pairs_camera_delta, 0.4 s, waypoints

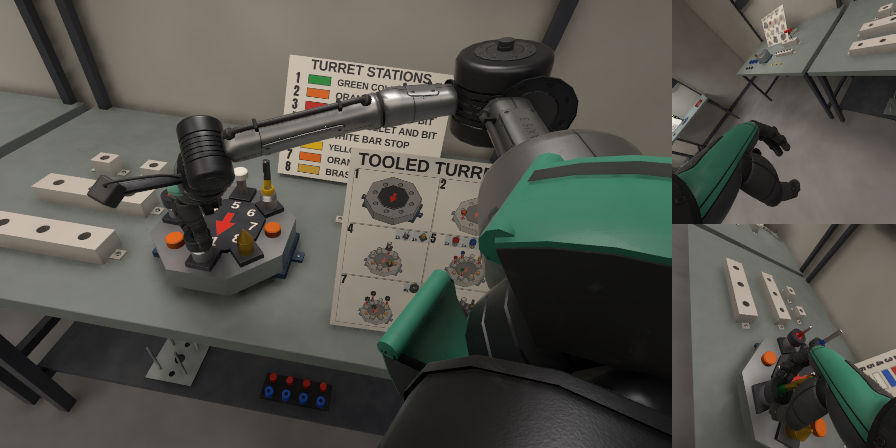R -228 18 540, -6 76 65, -59 -56 59, 34, tips 14 20 124, 24 69 126, 6 69 125, -10 42 56, -22 42 51. L -591 226 8, -8 76 65, 78 45 -43, 43, tips 15 -17 125, 24 -76 125, 6 -76 125, -10 -41 66, -22 -39 59. Base. Head -51 38. Camera 511, 8 -75 -66

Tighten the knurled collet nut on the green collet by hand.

R: position x=-2 y=-2 z=-1 rotation rx=-3.1 ry=+37.3 rz=+32.8 grip=-15 thumb thumb_x=+4 thumb_y=+19 thumb_z=-4 index index_x=-1 index_y=-8 index_z=-2 middle middle_x=+0 middle_y=-8 middle_z=-3 ring ring_x=-1 ring_y=-1 ring_z=+1 little little_x=+1 little_y=-2 little_z=+1 | L: position x=+0 y=+0 z=+0 rotation rx=+0.8 ry=+0.4 rz=-0.2 thumb thumb_x=+0 thumb_y=+0 thumb_z=+0 middle middle_x=+0 middle_y=+0 middle_z=+0 ring ring_x=+0 ring_y=+0 ring_z=+0 little little_x=+1 little_y=+0 little_z=+0 | base forward=+0 left=+0 turn_left=+0.0
